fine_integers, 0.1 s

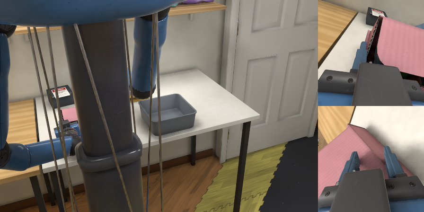R 541 -41 874, 2 76 -64, 62 -52 -59, 54. L 404 88 883, 99 4 -13, 5 -100 8, 20. Base. Camera -826 118 1584, 82 -31 -48, -37 -93 -3
54061,-4120,87357,-21772,-7395,-3714,5351,40375,8842,88300,23326,1378,20574,2009,0,0,0

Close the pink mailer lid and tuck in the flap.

54001,-4101,87284,-21790,-7429,-3703,5346,38449,9282,88419,23759,199,20348,2009,3,-12,1
